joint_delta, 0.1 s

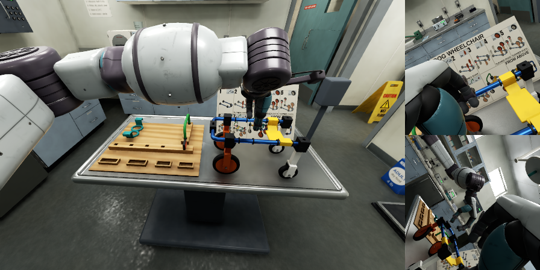R joints 37 52 49 105 126 -92 -69, 522 -538 301, 58 47 -67, 3 81 59, 46, tips 21 25 154, 29 91 154, 6 91 154. L joints 133 21 -85 113 55 -88 93, 711 -148 257, 13 -14 -98, -99 2 -14, 42, tips 21 -27 153, 33 -89 154, 9 -89 154. Torso joints 291. Base. Head 3 36. Camera 262 5 511, 81 4 -59, 5 -100 0

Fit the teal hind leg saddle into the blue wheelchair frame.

R497496499501497499497501t500500500i500500500m500500500 L493563502519505524464499t500500500i500501500m500500500 T505 B500500500 E499501
